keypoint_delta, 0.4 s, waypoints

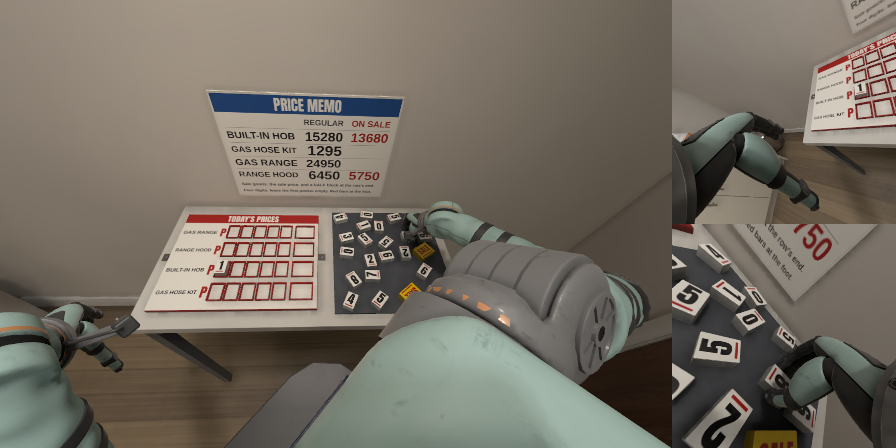R 254 607 488, 0 100 0, -11 0 99, 26, tips 13 20 105, 18 59 105, 3 58 105. L -328 413 114, 0 100 0, 73 0 -69, 81, tips 13 10 103, 18 -89 104, 3 -90 105. Base. Head -47 47. Camera 631, 4 76 65, 100 -5 0

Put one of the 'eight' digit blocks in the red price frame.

R500492500499500518503500482t502522494i499485495m501494497 L500500500 B500500500
